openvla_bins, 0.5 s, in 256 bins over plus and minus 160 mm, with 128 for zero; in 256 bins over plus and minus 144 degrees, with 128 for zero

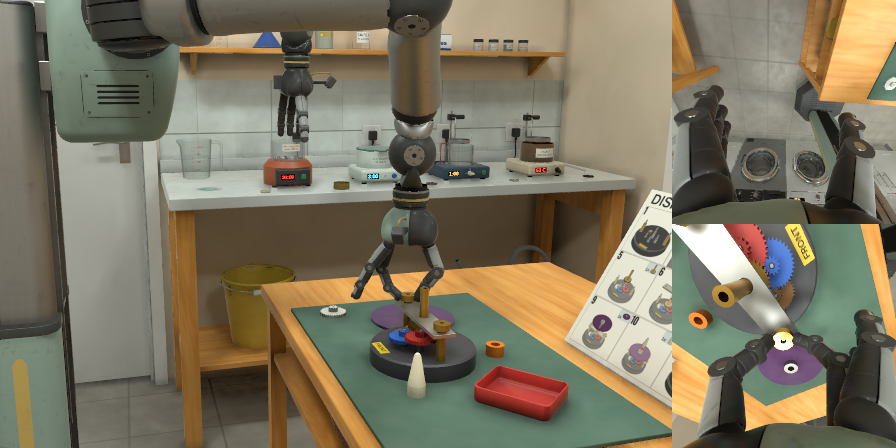R 120 114 1186, -1 98 21, -97 -6 23, 17, tips 0 -19 144, 23 83 143, 0 16 145, -23 87 141. L -92 -215 1665, -1 98 22, 28 21 -94, 126, tips 0 76 145, 23 -74 147, 0 -74 147, -23 -74 147. Base. Camera 1320, 1 -98 -22

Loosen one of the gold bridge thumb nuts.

129 129 127 129 76 117 6 128 118 133 128 128 128 128 143 136 128 128 128 128 128 128 128 128 128 255 128 128 128 128 128 128 128 128 128 128 128 128 128 128 128
